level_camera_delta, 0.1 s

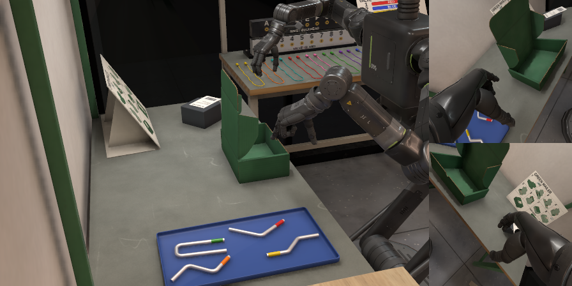R 165 597 1826, 0 100 0, -84 0 -54, 60, tips 15 9 124, 23 84 125, 7 84 125, -10 40 66, -21 39 60. L 180 604 1238, 1 98 18, 95 5 -30, 70, tips 15 12 123, 15 -102 125, 7 -43 75, -10 -40 66, -21 -39 59. Base. Camera 1646, -3 44 90, 100 6 0

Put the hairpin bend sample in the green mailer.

R499501502t500499500i500501500m500500500r500500500l500500499 L499500502500500500501t500499500i500497499m500500500r500500499l500500500 B499507491
